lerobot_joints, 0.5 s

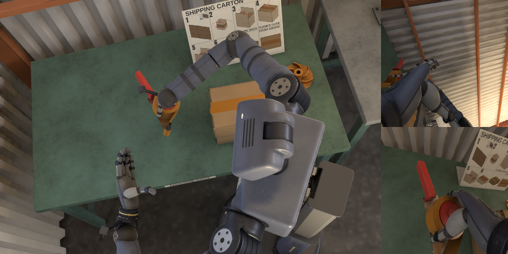R joints 60 42 -85 96 39 -87 148, 555 -237 168, 24 27 -93, 16 -96 -23, 96, tips 17 -12 123, 22 108 122, 5 108 126, -12 106 122, -28 101 104. L joints 51 65 -74 115 25 45 156, 412 105 514, -44 -75 50, -85 53 4, 96, tips 15 36 106, 21 -129 107, 4 -130 108, -13 -131 104, -31 -125 83. Torso joints 854. Base. Camera 11 320 1674, 24 -31 -92, -92 -37 -12
{"right_j1.pos": 59.5, "right_j2.pos": 41.7, "right_j3.pos": -84.7, "right_j4.pos": 96.4, "right_j5.pos": 39.3, "right_j6.pos": -87.4, "right_j7.pos": 147.5, "right_grip.pos": 100, "right_thumb_x.pos": 16.9, "right_thumb_y.pos": -12.3, "right_thumb_z.pos": 122.6, "right_index_x.pos": 21.6, "right_index_y.pos": 108.3, "right_index_z.pos": 121.6, "right_middle_x.pos": 4.9, "right_middle_y.pos": 107.6, "right_middle_z.pos": 125.7, "right_ring_x.pos": -11.6, "right_ring_y.pos": 105.8, "right_ring_z.pos": 122.1, "right_little_x.pos": -28.0, "right_little_y.pos": 101.2, "right_little_z.pos": 104.0, "left_j1.pos": 50.6, "left_j2.pos": 65.5, "left_j3.pos": -74.3, "left_j4.pos": 114.6, "left_j5.pos": 24.9, "left_j6.pos": 45.1, "left_j7.pos": 155.7, "left_grip.pos": 100, "left_thumb_x.pos": 15.3, "left_thumb_y.pos": 36.3, "left_thumb_z.pos": 106.1, "left_index_x.pos": 20.7, "left_index_y.pos": -129.4, "left_index_z.pos": 106.8, "left_middle_x.pos": 4.0, "left_middle_y.pos": -130.0, "left_middle_z.pos": 108.1, "left_ring_x.pos": -12.5, "left_ring_y.pos": -130.9, "left_ring_z.pos": 104.4, "left_little_x.pos": -30.7, "left_little_y.pos": -125.0, "left_little_z.pos": 83.4, "t1.pos": 854.2, "forward.pos": 0.0, "left.pos": 0.0, "turn_left.pos": 0.0}

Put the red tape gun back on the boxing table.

{"right_j1.pos": 56.4, "right_j2.pos": 27.4, "right_j3.pos": -86.1, "right_j4.pos": 68.8, "right_j5.pos": 42.9, "right_j6.pos": -92.5, "right_j7.pos": 143.3, "right_grip.pos": 94, "right_thumb_x.pos": 10.6, "right_thumb_y.pos": 10.0, "right_thumb_z.pos": 124.6, "right_index_x.pos": 20.3, "right_index_y.pos": 86.2, "right_index_z.pos": 126.6, "right_middle_x.pos": 5.3, "right_middle_y.pos": 88.6, "right_middle_z.pos": 126.7, "right_ring_x.pos": -9.8, "right_ring_y.pos": 98.3, "right_ring_z.pos": 124.1, "right_little_x.pos": -25.2, "right_little_y.pos": 96.3, "right_little_z.pos": 106.4, "left_j1.pos": 50.6, "left_j2.pos": 65.6, "left_j3.pos": -74.3, "left_j4.pos": 114.8, "left_j5.pos": 24.9, "left_j6.pos": 45.2, "left_j7.pos": 155.7, "left_grip.pos": 100, "left_thumb_x.pos": 15.4, "left_thumb_y.pos": 36.6, "left_thumb_z.pos": 107.0, "left_index_x.pos": 20.8, "left_index_y.pos": -129.1, "left_index_z.pos": 106.8, "left_middle_x.pos": 4.0, "left_middle_y.pos": -129.4, "left_middle_z.pos": 108.3, "left_ring_x.pos": -12.5, "left_ring_y.pos": -130.9, "left_ring_z.pos": 104.5, "left_little_x.pos": -30.2, "left_little_y.pos": -125.2, "left_little_z.pos": 83.5, "t1.pos": 853.7, "forward.pos": 0.0, "left.pos": 0.0, "turn_left.pos": 0.0}
